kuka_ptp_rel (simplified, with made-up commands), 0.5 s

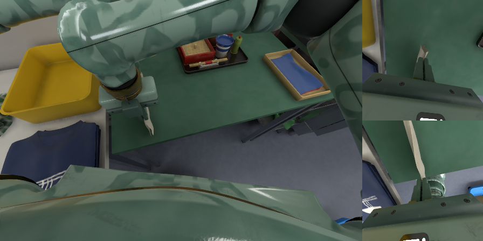R joints 118 -12 -95 98 132 -96 117, 330 132 130, 0 1 -100, 35 -94 -1, 2. L joints 111 43 -95 104 132 -109 117, 510 199 130, -1 0 -100, 37 -93 0, 2. Torso joints 228. Base. Head 6 64. Camera 177 6 439, 43 4 -90, 10 -100 0

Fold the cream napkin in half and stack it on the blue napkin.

R: PTP_REL {A1 0.88, A2 0.83, A3 0.52, A4 0.05, A5 1.77, A6 -0.81, A7 -0.52}
R: GRIP(1.4)
L: PTP_REL {A1 0.98, A2 -0.85, A3 -0.01, A4 -0.65, A5 1.22, A6 -0.62, A7 0.50}
L: GRIP(0.9)
